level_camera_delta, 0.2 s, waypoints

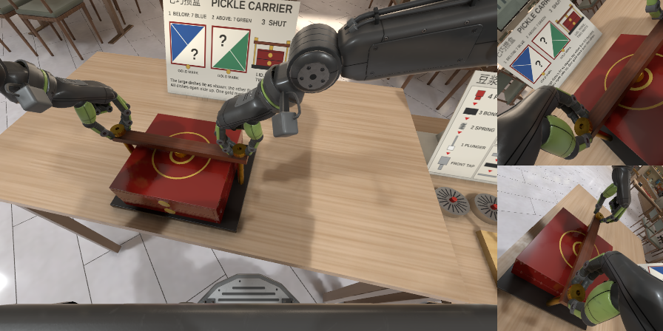R -18 350 288, 1 100 0, -97 1 25, 20, tips 16 29 124, 24 64 125, 5 64 125, -10 41 58, -21 40 52. L -293 352 345, 2 100 -2, -56 0 -83, 20, tips 15 -30 124, 24 -65 125, 6 -65 125, -10 -41 57, -22 -41 52. Base. Head 0 55. Camera 506, 0 82 57, 100 0 0

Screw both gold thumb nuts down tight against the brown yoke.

R501499501500531500485t502525491i497486495m500487495r499501499l500501499 L501498501501530500485t502470488i498515495m500514494r500500500l500500500 B500500500
